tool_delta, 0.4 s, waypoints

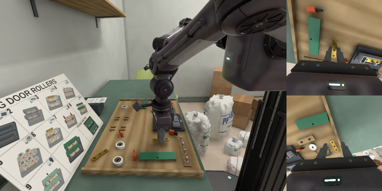R 92 319 888, 0 100 0, 32 0 95, 45. L 54 361 472, 0 100 0, -9 0 100, 15. Base. Camera 1221, -1 36 93, 100 4 0

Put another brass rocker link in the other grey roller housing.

R499500500 L473534460501500460485 B500500500
